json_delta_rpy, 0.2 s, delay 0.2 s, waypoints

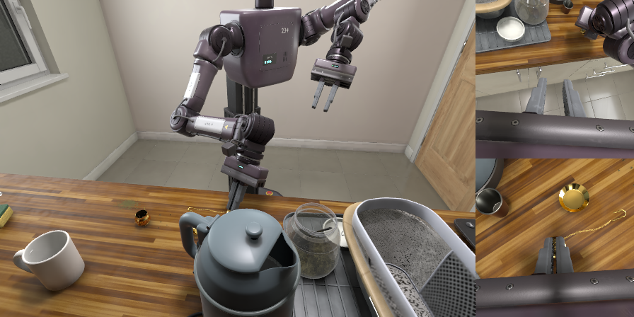R 510 -443 41, 17 -50 -85, -95 -33 0, 4. L 487 -130 235, 24 -61 -76, -84 -52 15, 22. Camera 922 -678 495, -71 44 -54, 54 84 -3

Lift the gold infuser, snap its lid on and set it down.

{"right": {"position": {"x": 5.7, "y": 27.0, "z": -0.5}, "rotation": {"roll": 0.2, "pitch": 0.2, "yaw": 16.5}, "grip": 0.00}, "left": {"position": {"x": 0.6, "y": 0.2, "z": -0.2}, "rotation": {"roll": 0.3, "pitch": 0.4, "yaw": 0.7}}}
